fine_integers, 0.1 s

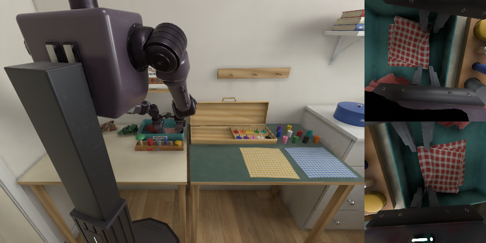R 567 -63 831, 13 11 -99, 95 29 16, 16. L 534 39 832, 22 -18 -96, -93 -33 -15, 16. Base. Camera -376 -427 1482, 83 29 -48, 32 -95 -2
56742,-6331,83071,18354,24873,2578,1555,53441,3875,83154,25147,-18042,4504,1587,0,0,0

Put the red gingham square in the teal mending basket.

56703,-6505,83938,18191,24677,3137,1555,53438,3974,84045,25381,-18128,4926,1587,0,-9,2
